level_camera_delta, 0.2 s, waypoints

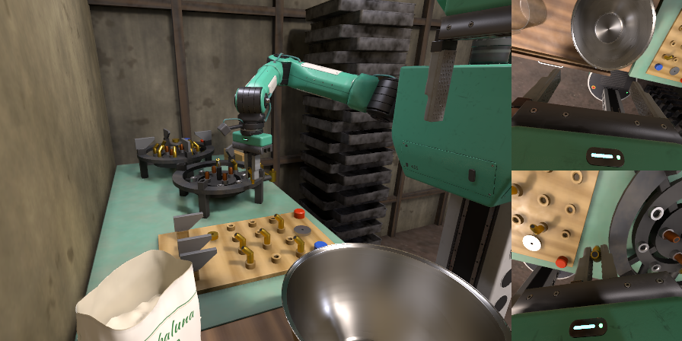R -11 282 802, 0 100 0, -75 0 67, 14. L 227 43 282, 0 100 0, -40 0 92, 110. Base. Camera 420, 0 32 95, 100 0 0

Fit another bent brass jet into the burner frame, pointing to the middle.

R481489519500480501487 L500500500 B500500500
